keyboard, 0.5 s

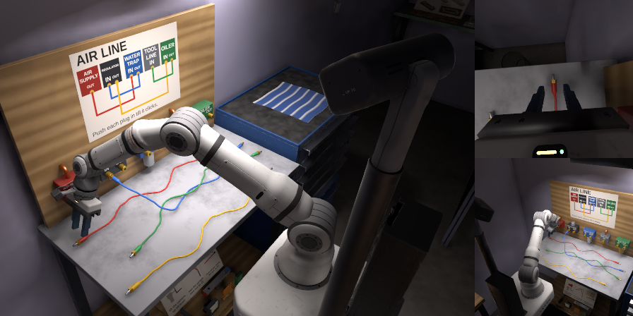R -451 918 798, -21 94 -27, -79 0 61, 38. Base. Camera 975, 3 61 79, 100 -5 0

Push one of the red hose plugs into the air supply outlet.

> d1 f34 w1 q1
